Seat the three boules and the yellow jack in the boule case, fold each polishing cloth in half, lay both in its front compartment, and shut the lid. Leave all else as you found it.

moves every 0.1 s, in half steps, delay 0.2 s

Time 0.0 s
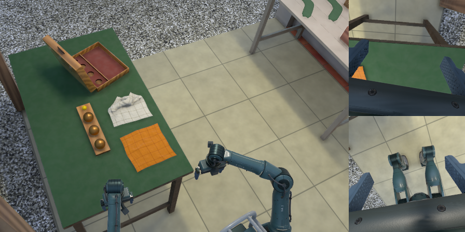C556 R568860411500600500595500530110e638820390 L464875378499600500405499469110e473836305

hold
E495510
E483535
E468566
E457589
E455592
E464573
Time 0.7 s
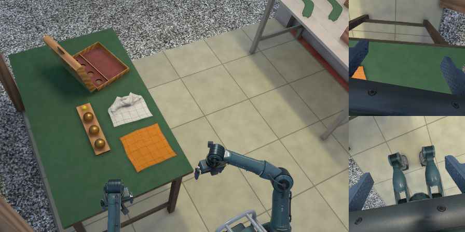C556 R568860411500600500595500530110e638820390 L464875378499600500405499469110e473836305

hold
hold
hold
hold
hold
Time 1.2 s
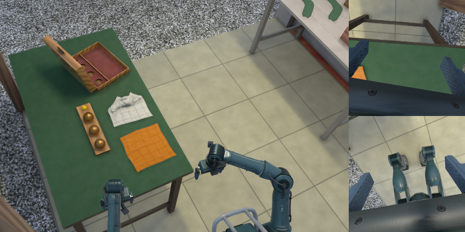C556 R568860411500600500595500530110e638820390 L464875378499600500405499469110e473836305

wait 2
R500498500 L500498500
R500488500e500488500 L500488500e500488500
R500474500e500474500 L500474500e500474500
R500462500e500462500 L500462500e500462500
R500452500e498458499 L500452500e502456501
R500450500e498456499 L500450500e502454501
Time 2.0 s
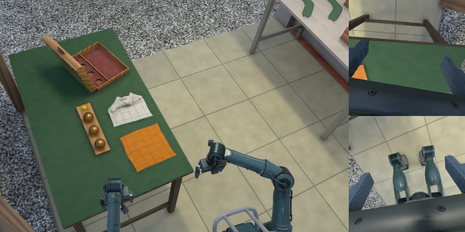C556 R568854411500600500595500530110e638815389 L464869378499600500405499469110e473831305

R500454500e498458499 L500454500e502456501
R500458500e500460500 L500458500e500458500
R500460500e500460500 L500460500e500460500
R500462500e500460500 L500462500e500460500
R500460500e500460500 L500460500e500460500
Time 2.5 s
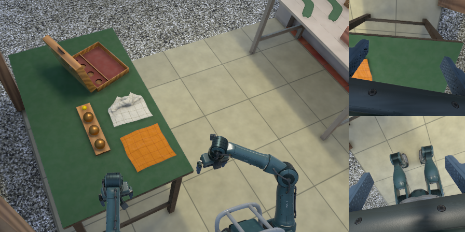C556 R568840411500600500595500530110e638804389 L464856378500600500405500469110e473818305

R500462500e500460500 L500460500e500460500
R500460500e500460500 L500460500e500460500
R500462500e500460500 L500462500e500460500
R500464500e500460500 L500464500e498462499
R500472500e503462503 L500472500e496466499
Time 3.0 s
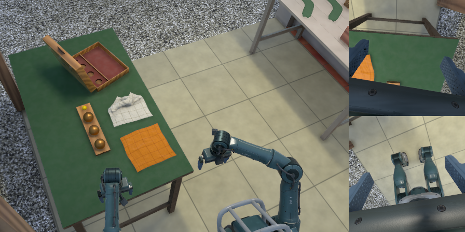C556 R568830411500600500595500530110e638793389 L464845378499600500405499469110e473807305

R500482500e503474503 L500484500e496476499
hold
L500500500
R500500500
hold
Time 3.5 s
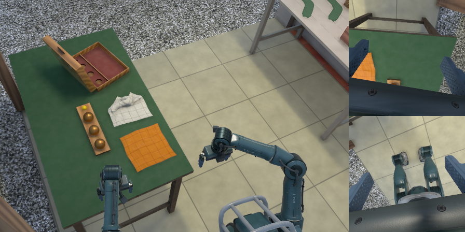C556 R568827411500600500595500530110e638787390 L464842378500600500405499469110e473802305

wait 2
L497498497
L494498492
L490498486
L485498483503500499500e498504480
L480500477e500504475
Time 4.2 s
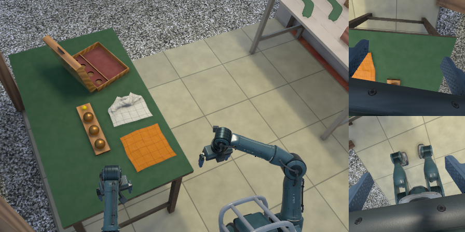C556 R568827411500600500595500530110e638787390 L463841376500600500405500469110e472803303

L480500471503500499500e497508470
L477502466503500499500e496514467
L476504463505502497500e494516465
L475506461506502495500e496518461
L475510459504504495500e496522461
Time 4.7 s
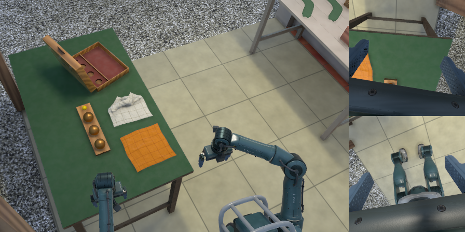C556 R568827411500600500595500530110e638787390 L457842368501600503405502469110e471806295

L477514459504506495500e493528462
L479520460504506493500e491534462
L483524461505508491500e491540463
L486528464507510492500e492542466
L491532470507514492500e493542468
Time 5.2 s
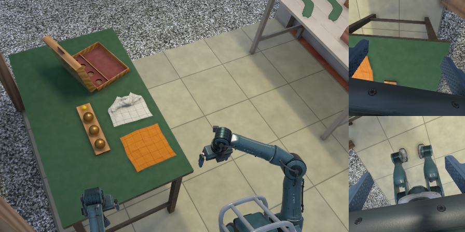C556 R568826411500600500595500530110e638787390 L451846356508599508404510475110e469815284

L497536476507518492500e491546476
L502540486507520490500
L508540494507522490500e488552490
L514540502507526490500e489550496
L520540510507528492500e485556508
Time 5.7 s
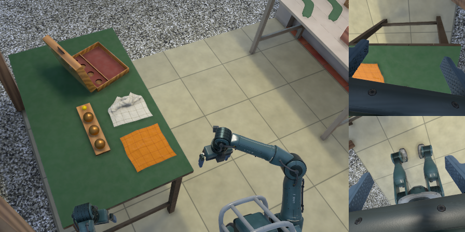C556 R568826411500600500595500530110e638787390 L450856351518597513402520491110e467828278

L524538518509532492500e484554516
L530532526508534494500e485550522
L533528529508536496500e485540529
L537522535509538499500e487532536
L540516540508538501500e487530540
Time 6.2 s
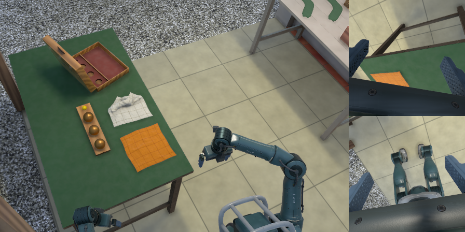C556 R568826411500600500595500530110e638787390 L457866356529595513406526521110e463842283

L540510540507538504500e487526546
Re501498503 L540504540506540506500e489512547
Re499504502 L540498540506540506500e492502546
L542492540507542511500e491498549
Re500500500 L540488538507540513500e495492549
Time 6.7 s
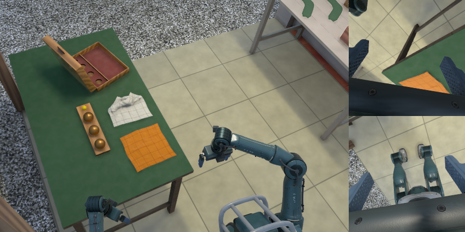C556 R568827411500600500595500530110e639787390 L467869366531595508419522555110e460847295

Re500502500 L536488532505536512500e497486543
L531484527504532514500e500482540
L528482524503530516500e501480536
L525482520502528515500e502478534
L522482517502526515500e503474530
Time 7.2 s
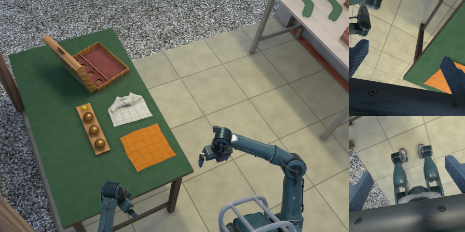C556 R568826411500600500595500530110e638787390 L477866375521598503442510581110e459843307

L519484514502524515500e504472527
L515484511500520513500e504476520
L512484510500516513500e505476518
L510486509501514511500e504480514
L506488506499512508500e505482512
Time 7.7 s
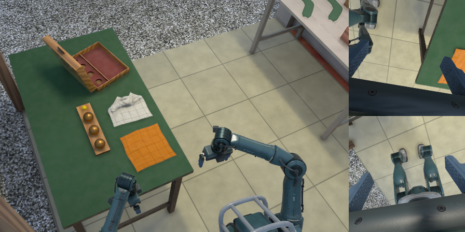C556 R568826411500600500595500530110e638787390 L483860380507600500462502593110e460836314

L505492504499510508500e503488509
L503494503500506506500e503488505
L504496501501504504500
L502498501
hold
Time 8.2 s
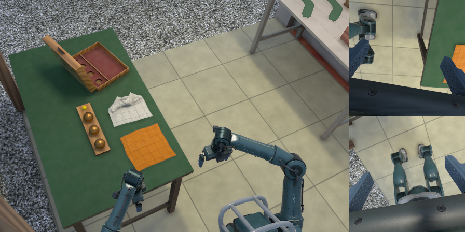C556 R568826411500600500595500530110e638787390 L484858381500600500470500595110e461832316

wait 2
B501499500
B505496500
L500500500 B511491500
B517486500
B522482500
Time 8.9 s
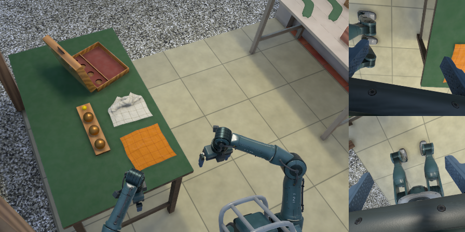C556 R569826413500600501595500530110e639787393 L485858382500600501470499595110e462832318

B527479500
B531475500
B535472500
B538469501
B541467501
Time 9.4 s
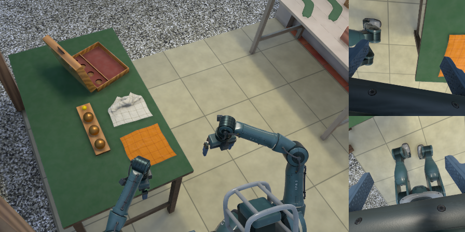C556 R576826432500600501595500530110e647787411 L492858402500600500470500595110e469832337

B543465500
B545464500
B546463500
B546463500
B546463500
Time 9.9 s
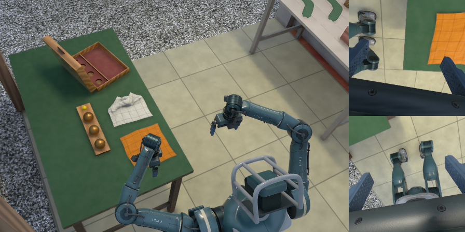C556 R586826458500600500595500530110e658787440 L502858428500600500470500595110e480832366

B545464501
B543465501
B540467500
B538469500
B535472500
